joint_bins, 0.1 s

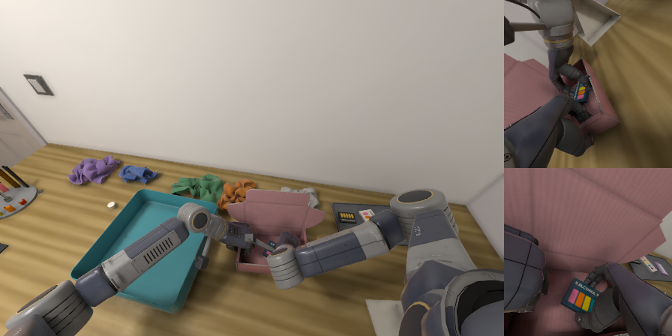R joints 40 65 -130 111 15 -87 142, 395 -152 32, 12 15 -98, 75 -66 0, 51, tips 15 13 124, 23 79 125, 6 79 125, -10 42 56, -22 41 51. L joints 27 46 -85 81 73 -59 -57, 422 -36 32, 10 -2 -100, 17 99 -1, 5, tips 12 -34 123, 23 -53 125, 7 -55 125, -10 -43 56, -22 -42 51. Torso joints 632. Base. Head -10 43. Camera 115 -16 698, 71 -13 -69, -18 -98 0

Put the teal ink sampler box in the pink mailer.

130 123 127 125 124 129 126 95 128 128 128 128 128 128 128 128 128 128 128 128 128 128 128 128 127 128 127 128 129 127 0 128 128 128 128 128 128 128 128 128 128 128 128 128 128 128 130 128 128 128 128 128
